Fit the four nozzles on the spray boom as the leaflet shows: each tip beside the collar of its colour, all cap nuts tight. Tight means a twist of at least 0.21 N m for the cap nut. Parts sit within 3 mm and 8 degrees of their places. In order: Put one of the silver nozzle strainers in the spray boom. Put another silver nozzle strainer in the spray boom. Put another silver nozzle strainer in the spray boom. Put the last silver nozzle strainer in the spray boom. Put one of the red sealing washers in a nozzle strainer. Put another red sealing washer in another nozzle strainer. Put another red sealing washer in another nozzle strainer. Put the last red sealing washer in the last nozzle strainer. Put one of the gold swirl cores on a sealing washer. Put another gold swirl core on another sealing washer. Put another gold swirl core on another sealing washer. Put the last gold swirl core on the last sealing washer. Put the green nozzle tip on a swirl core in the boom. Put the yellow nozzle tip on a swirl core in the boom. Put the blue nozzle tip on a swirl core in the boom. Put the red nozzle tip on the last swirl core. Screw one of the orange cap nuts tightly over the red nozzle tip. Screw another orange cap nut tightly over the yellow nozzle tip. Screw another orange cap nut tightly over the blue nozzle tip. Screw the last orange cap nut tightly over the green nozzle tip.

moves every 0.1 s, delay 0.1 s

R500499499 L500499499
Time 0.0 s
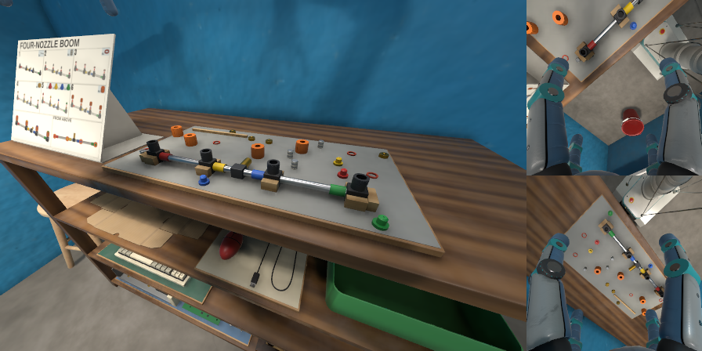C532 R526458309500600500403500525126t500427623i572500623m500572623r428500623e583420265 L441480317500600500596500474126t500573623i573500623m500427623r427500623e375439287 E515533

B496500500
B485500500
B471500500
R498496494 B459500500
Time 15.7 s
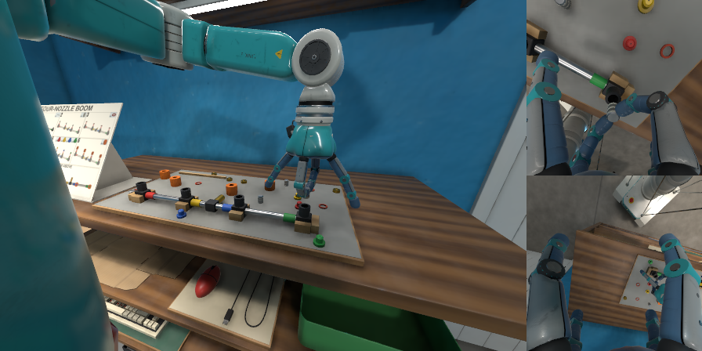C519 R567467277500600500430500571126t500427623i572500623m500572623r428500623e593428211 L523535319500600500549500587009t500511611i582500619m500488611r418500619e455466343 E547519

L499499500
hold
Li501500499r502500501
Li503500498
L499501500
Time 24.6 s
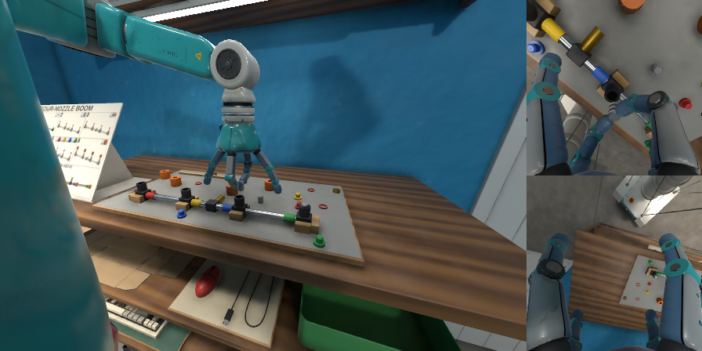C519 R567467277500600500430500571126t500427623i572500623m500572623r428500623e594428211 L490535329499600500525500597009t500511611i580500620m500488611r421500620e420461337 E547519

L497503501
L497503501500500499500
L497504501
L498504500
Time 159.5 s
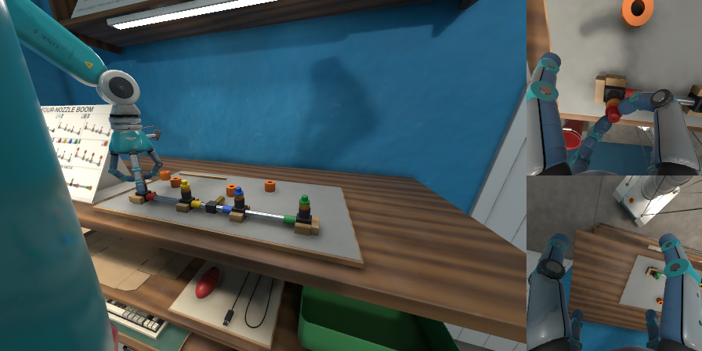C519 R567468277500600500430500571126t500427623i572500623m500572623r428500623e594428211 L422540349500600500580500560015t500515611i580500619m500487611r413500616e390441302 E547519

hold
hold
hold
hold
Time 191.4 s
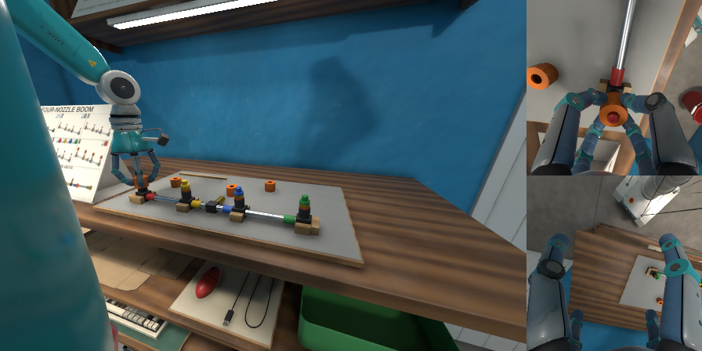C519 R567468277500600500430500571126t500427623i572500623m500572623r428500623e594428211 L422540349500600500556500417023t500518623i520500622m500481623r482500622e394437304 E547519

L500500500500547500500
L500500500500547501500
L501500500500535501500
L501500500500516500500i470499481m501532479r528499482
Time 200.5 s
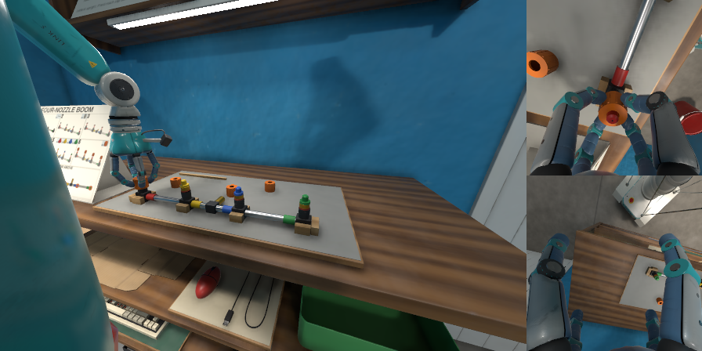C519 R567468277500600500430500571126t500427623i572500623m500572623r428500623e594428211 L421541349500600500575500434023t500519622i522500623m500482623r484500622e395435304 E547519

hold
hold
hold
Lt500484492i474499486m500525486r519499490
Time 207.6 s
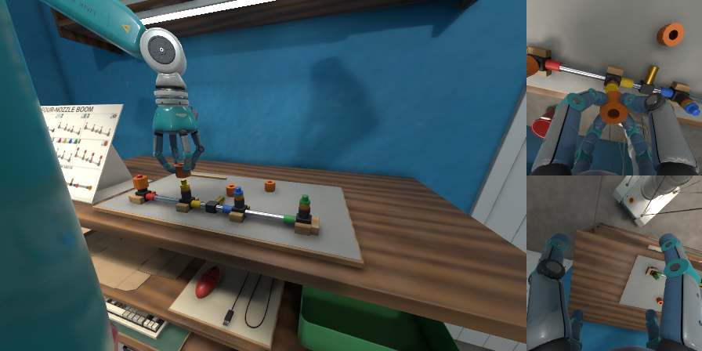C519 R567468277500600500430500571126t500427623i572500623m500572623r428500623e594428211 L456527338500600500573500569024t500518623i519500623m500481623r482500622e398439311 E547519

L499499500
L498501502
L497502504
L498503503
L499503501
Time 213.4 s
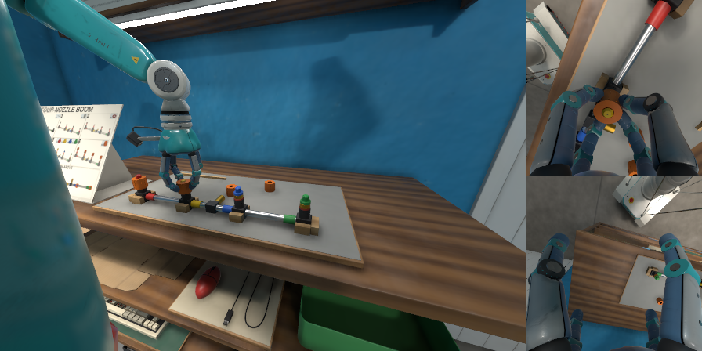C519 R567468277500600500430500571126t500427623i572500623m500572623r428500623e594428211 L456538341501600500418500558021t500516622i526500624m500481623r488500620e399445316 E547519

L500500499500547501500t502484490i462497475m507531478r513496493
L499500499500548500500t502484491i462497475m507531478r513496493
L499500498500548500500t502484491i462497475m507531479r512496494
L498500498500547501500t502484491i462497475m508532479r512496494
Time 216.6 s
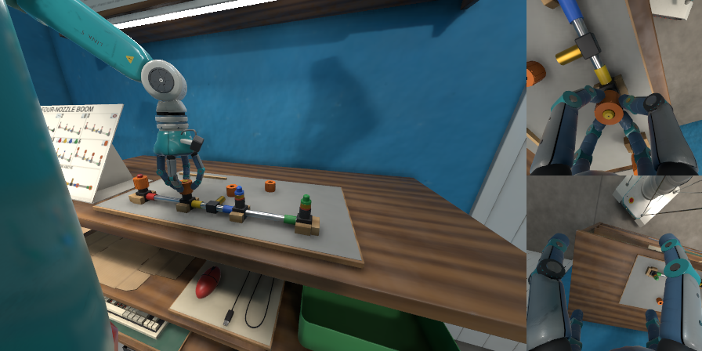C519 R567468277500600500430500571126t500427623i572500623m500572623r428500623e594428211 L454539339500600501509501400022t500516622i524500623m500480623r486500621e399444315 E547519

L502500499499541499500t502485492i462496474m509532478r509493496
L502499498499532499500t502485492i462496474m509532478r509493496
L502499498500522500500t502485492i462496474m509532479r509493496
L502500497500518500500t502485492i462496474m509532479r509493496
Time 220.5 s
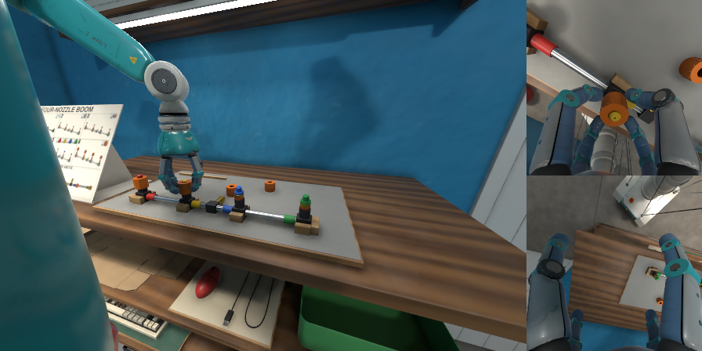C519 R567468277500600500430500571126t500427623i572500623m500572623r428500623e594428211 L455539339501600500530500595039t500527623i527500623m500474623r474500623e400444316 E547519

L500499499501443500500
L499499500501444500500
L499499500500444499500
L500499500500443499500
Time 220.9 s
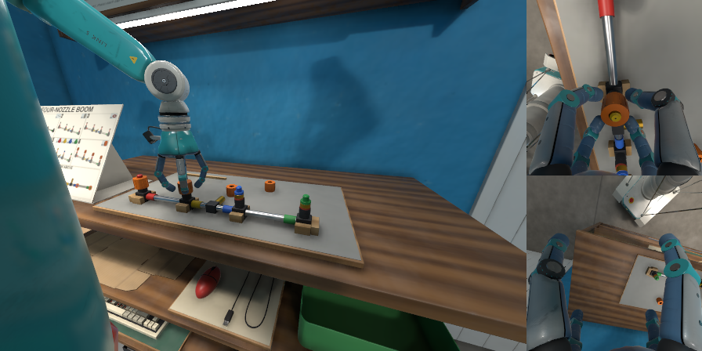C519 R567468277500600500430500571126t500427623i572500623m500572623r428500623e594428211 L455539339500600500449500586039t500527623i527500623m500474623r474500623e400443316 E547519

L500499499500444500500e498503501
L500499499500449500500
L499498500500469500500
L499499500
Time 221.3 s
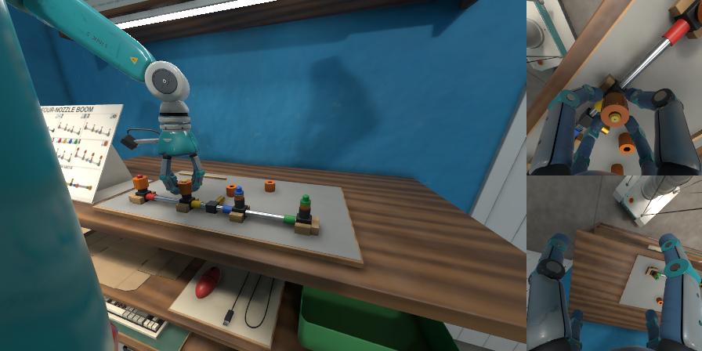C519 R567468277500600500430500571126t500427623i572500623m500572623r428500623e594428211 L455539339500600500403500523039t500527623i527500623m500474623r474500623e400444316 E547519

hold
L500499499
Lt500495500i495500500m500505500r505500500
hold
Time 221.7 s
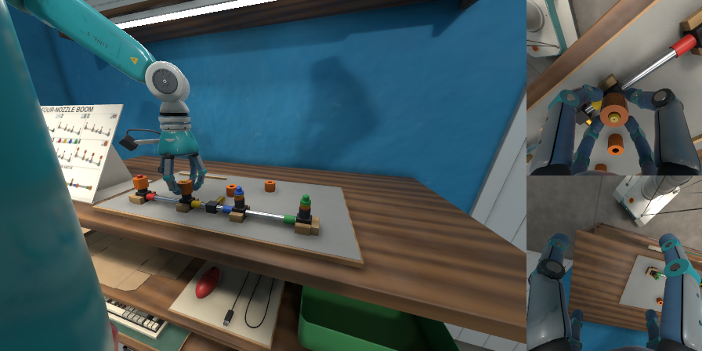C519 R567468277500600500430500571126t500427623i572500623m500572623r428500623e594428211 L455539339500600500401500513039t500527623i527500623m500474623r474500623e400444316 E547519

L500499500501501500500i494500500
L499499500501502500500t500495500i494500500m500505500r505500500
L499499499500506500500t500495500i494500500m500505500r505500500
L499499499499522500500i497500500m500501500r505500500
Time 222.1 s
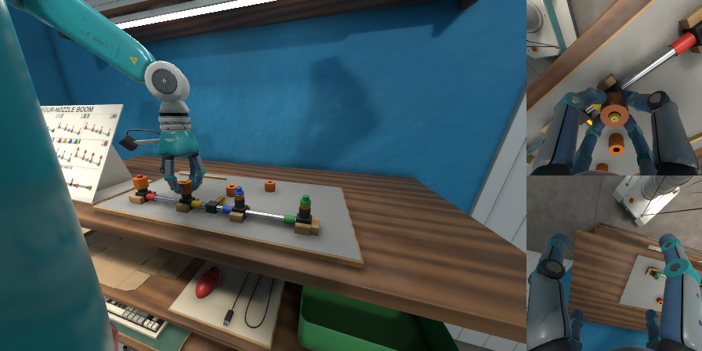C519 R567468277500600500430500571126t500427623i572500623m500572623r428500623e594428211 L455539339500600501401500516028t500521623i521500624m500479623r479500623e400444316 E547519

L499499500499538500500t500495497i491500496m500509496r508500496
L500500499500545500500t500487493i479500489m500521489r520500489
L500500499500546500500t500480487i470500479m500531480r530500480
L500499499500547500500t500479488i469500479m500531480r530500480
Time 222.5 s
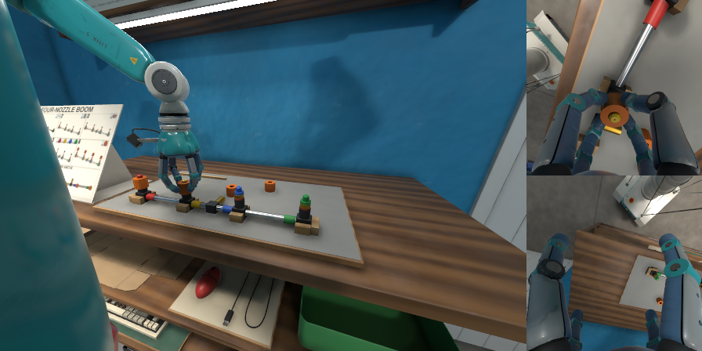C519 R567468277500600500430500571126t500427623i572500623m500572623r428500623e594428211 L455539339500600500424500565025t500519623i519500623m500481623r480500623e400444316 E547519

L500499500500547500500i470500480m500530481r529500481
L500499499500547500500
L500499499500547500500m500529481r529500482
L500500499500547501500
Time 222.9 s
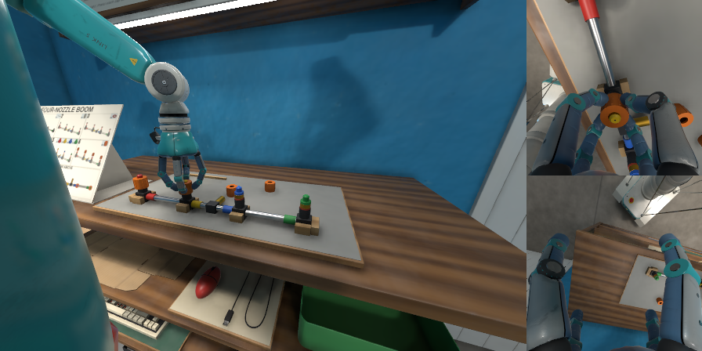C519 R567468277500600500430500571126t500427623i572500623m500572623r428500623e594428211 L455540339501600500483500599024t500519622i518500623m500481622r481500622e399444316 E547519

L500500499500547501500
L500500499500547500500
L500501499500547500500
L499500499499546500500
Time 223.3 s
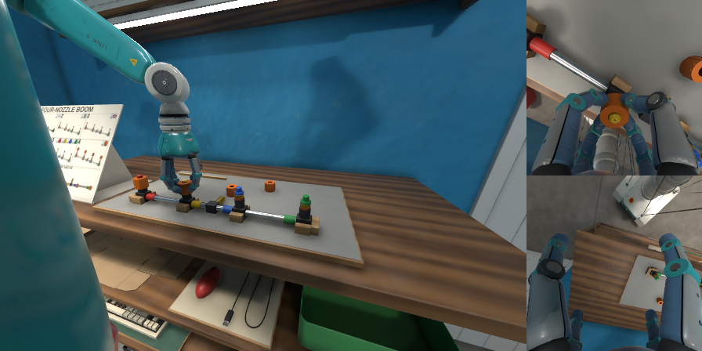C519 R567468277500600500430500571126t500427623i572500623m500572623r428500623e594428211 L455540339500600501550499587024t500519622i518500623m500481622r481500622e399445316 E547519

L499500499499547500500
L500500499500547500500
L499500499500547501500
L499500499500546501500
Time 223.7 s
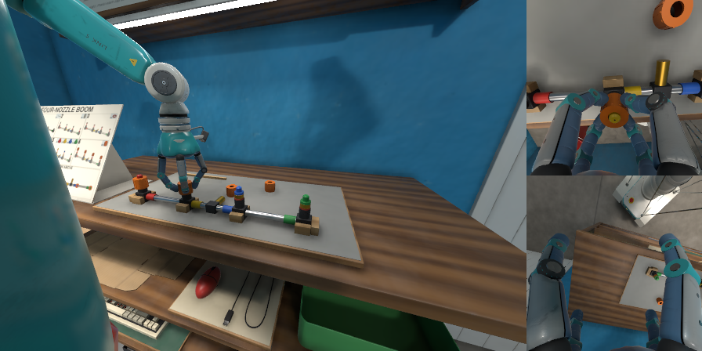C519 R567468277500600500430500571126t500427623i572500623m500572623r428500623e594428211 L455540339501600500594499535024t500519622i518500623m500481622r481500622e399445316 E547519

L499499499500546501500
L499500499500547500500
L499500499499547500500
L499499499499547501500
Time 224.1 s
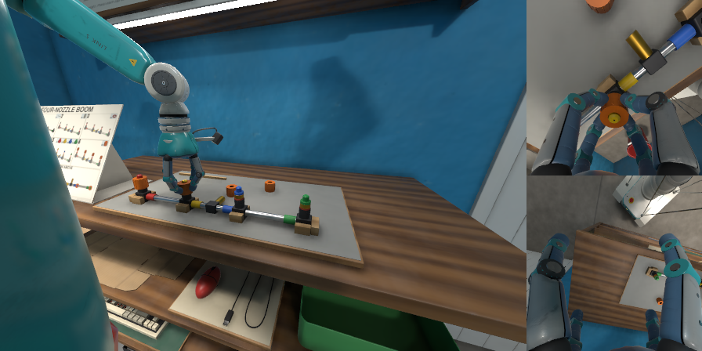C519 R567468277500600500430500571126t500427623i572500623m500572623r428500623e594428211 L455540339501600501594500467024t500519622i518500623m500481622r481500622e399445316 E547519

L499500500500547501500
L499500500500547500500
L499499499500547500500
L499500499500546501500
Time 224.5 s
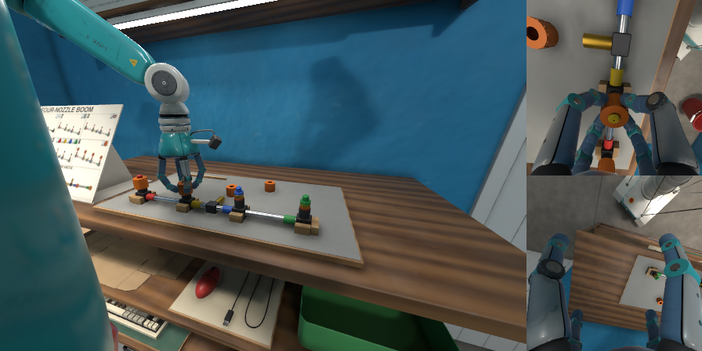C519 R567468277500600500430500571126t500427623i572500623m500572623r428500623e594428211 L455540339501600500551500414024t500519622i518500623m500481622r481500622e399445316 E547519

L499500500500546501500
L499499500499546500500
L499499499500547500500
L499500500500547501500
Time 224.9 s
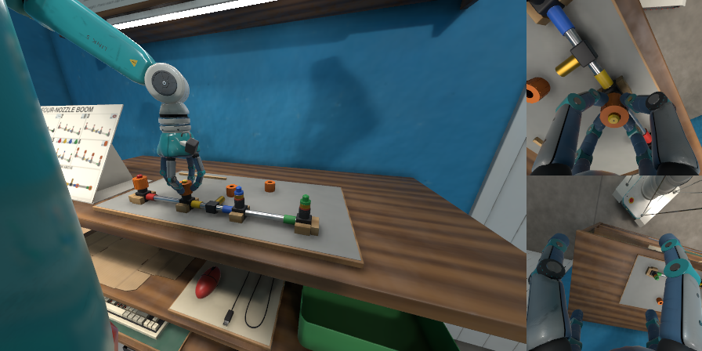C519 R567468277500600500430500571126t500427623i572500623m500572623r428500623e594428211 L455540339501600500485500401024t500519622i518500623m500481622r481500622e399445316 E547519

L499500500500547501500
L499500500500545500500
L499499499500532500500
L499500499500518500500
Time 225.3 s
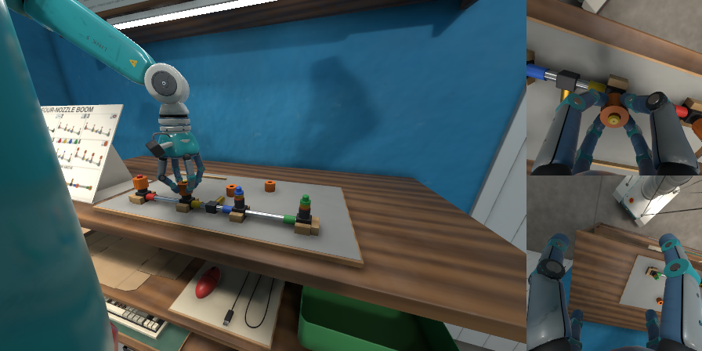C519 R567468277500600500430500571126t500427623i572500623m500572623r428500623e594428211 L455540339501600500427501431024t500519622i518500623m500481622r481500622e399445316 E547519

L499500500500508500500
hold
hold
L500499500500499500500t500484492i475500486m500524486r524500487
L500498500500498500500t500494497i490500496m500510496r510500496
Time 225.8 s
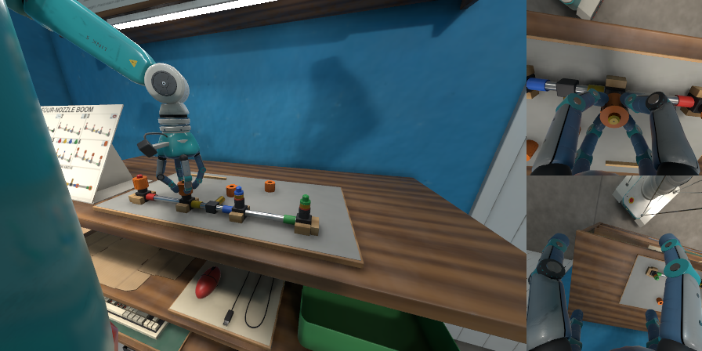C519 R567468277500600500430500571126t500427623i572500623m500572623r428500623e594428211 L455540339501600500420501440024t500519622i518500623m500481622r481500622e399445316 E547519

L499498500500498500500t500501500i501500500m500499500r499500500
L499497500500494500500t500502500i502500500m500498500r498500500
L500498500501475500500t500503500i503500500m500497500r497500500
L500498500501455500500t500504500i503500500m500497500r497500500
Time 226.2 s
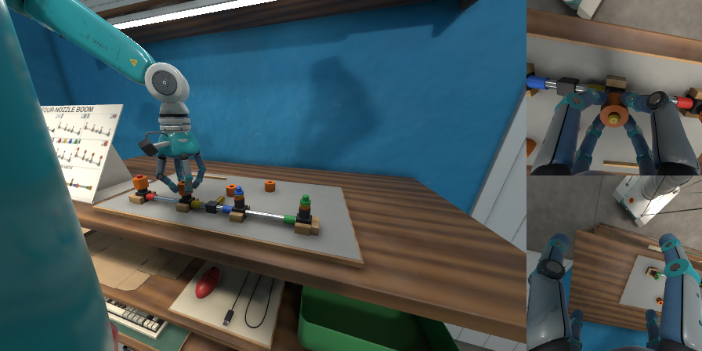C519 R567468277500600500430500571126t500427623i572500623m500572623r428500623e594428211 L455540339500600500423500436028t500521623i521500623m500479623r479500623e399445316 E547519

L500499499500445499500m500497500r497500500
L499499500500443499500i503500500m500497500
L499499500500443500500t500501500i503500500r498500500
L500498499500444500500t500501500m500498500r498500500
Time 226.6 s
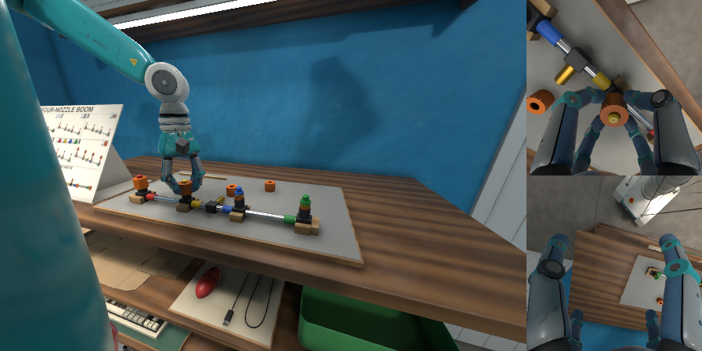C519 R567468277500600500430500571126t500427623i572500623m500572623r428500623e594428211 L455540339500600500487500401035t500524623i523500623m500476623r476500623e399445316 E547519

L500499499501443499500
L500499500501443499500t500501501
L500499500500443500500
L499499499500443500500
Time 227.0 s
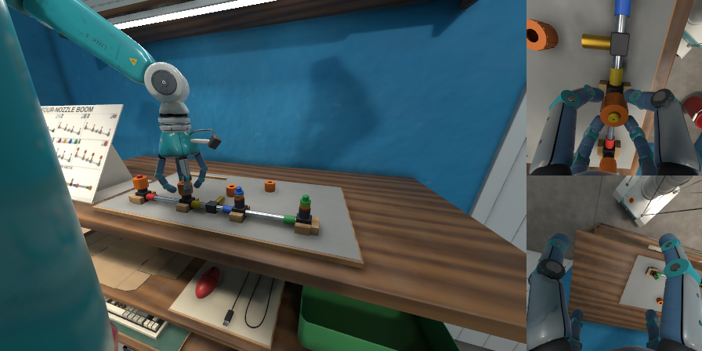C519 R567468277500600500430500571126t500427623i572500623m500572623r428500623e594428211 L455539339501600500565500424037t500525623i526500623m500474623r474500623e399445316 E547519

L499499499501443500500
L500498499501444499500
L500498499500443499500
L499499500500443499500
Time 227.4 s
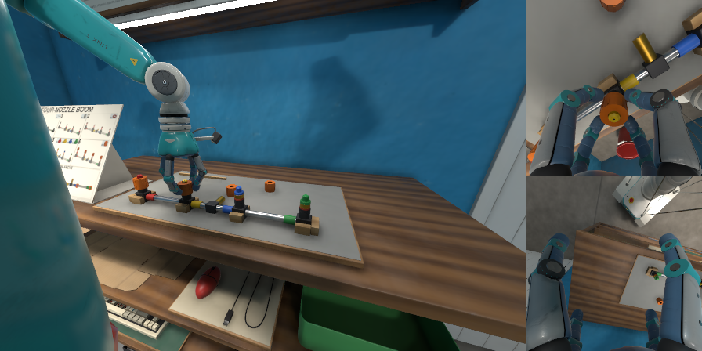C519 R567468277500600500430500571126t500427623i572500623m500572623r428500623e594428211 L455539339500600500600500497038t500526623i526500623m500474623r474500623e400444316 E547519

L499499500500444500500
L500499500500443500500
L500499499501443500500
L499499499501443500500
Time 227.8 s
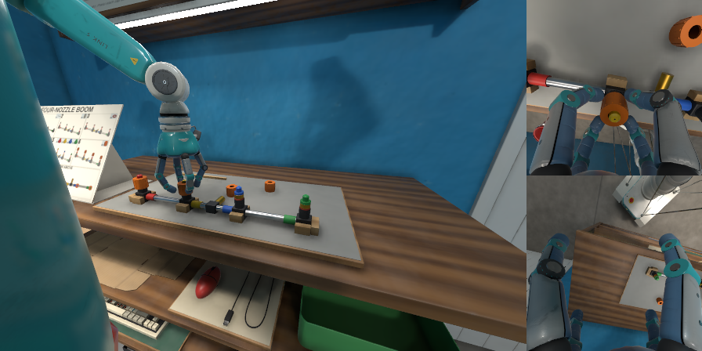C519 R567468277500600500430500571126t500427623i572500623m500572623r428500623e594428211 L455539339500600500569500573038t500526623i526500623m500474623r474500623e400444316 E547519

L499498499500444499500
L500498500500444499500
L500499500500443500500
L500499500500443500500
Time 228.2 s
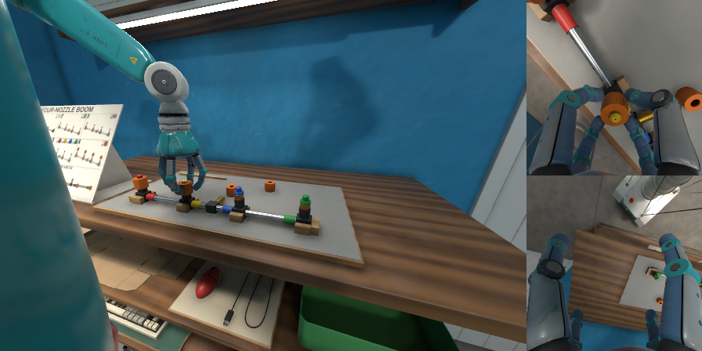C519 R567468277500600500430500571126t500427623i572500623m500572623r428500623e594428211 L455539339501600500492500600038t500526623i526500623m500474623r474500623e400443316 E547519

L499499500501443500500
L499499500501443500500
L500499499500444499500
L500499499500447499500
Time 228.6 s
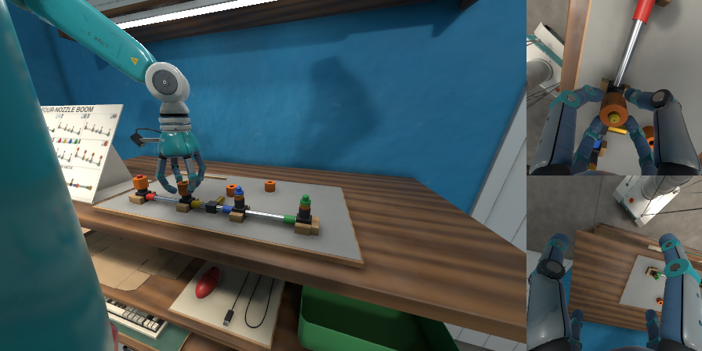C519 R567468277500600500430500571126t500427623i572500623m500572623r428500623e594428211 L455539339500600500420500560038t500526623i526500623m500474623r474500623e401443316 E547519

L500499500500466500500
hold
hold
L499498499
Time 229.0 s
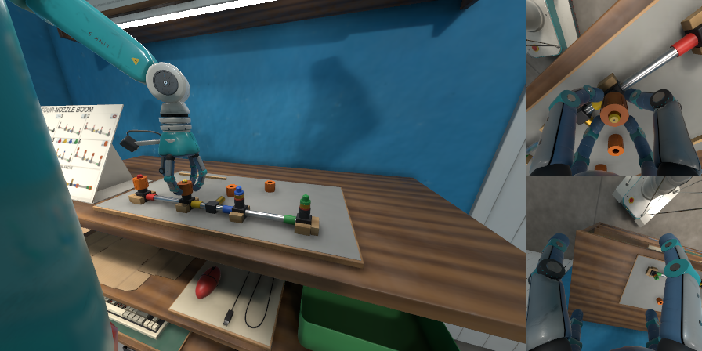C519 R567468277500600500430500571126t500427623i572500623m500572623r428500623e594428211 L455540339500600500401500513038t500526623i526500623m500474623r474500623e401443317 E547519

hold
hold
Lt500495500i495500500m500504500r503500500
Lt500494500r504500500
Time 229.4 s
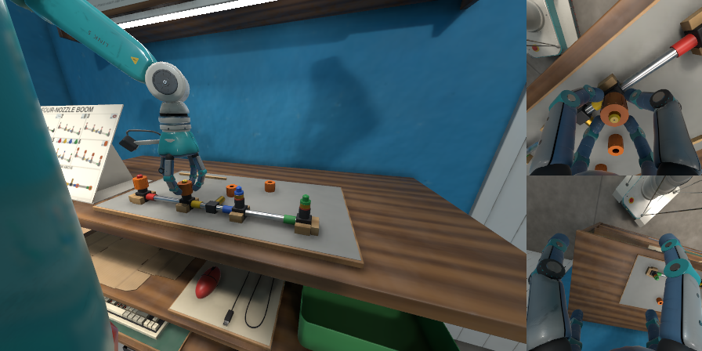C519 R567468277500600500430500571126t500427623i572500623m500572623r428500623e594428211 L455539339500600500401500513038t500526623i526500623m500474623r474500623e401443316 E547519

L500499500501501500500t500494500i495500500m500504501
L500499500501502500500t500494499i494500499m500505500r504500500
L500499499500505500500t500499499i494500500m500505500r504500500
L500499499499520500500i499500500m500506500r504500501
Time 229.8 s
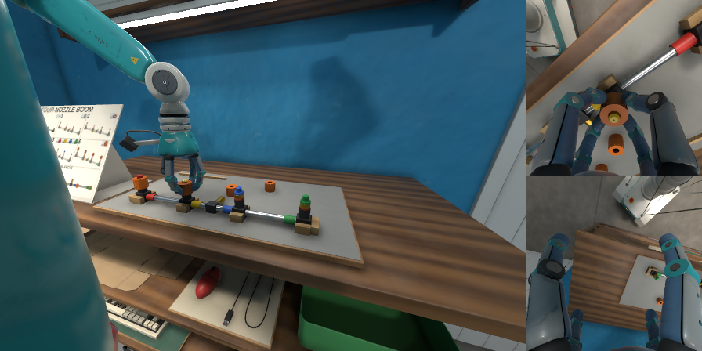C519 R567468277500600500430500571126t500427623i572500623m500572623r428500623e594428211 L455539339500600501401500515029t500520624i521500623m500478624r478500623e401443316 E547519

L500499500499537500500t500498499i498500499m500502499r501500500
L499500500500545500500t500488495i486500493m500513493r513500494
L499500500500546500500t500480490i474500485m500524486r524500486
L499500500500547500500t500476486i469500479m500530480r530500480
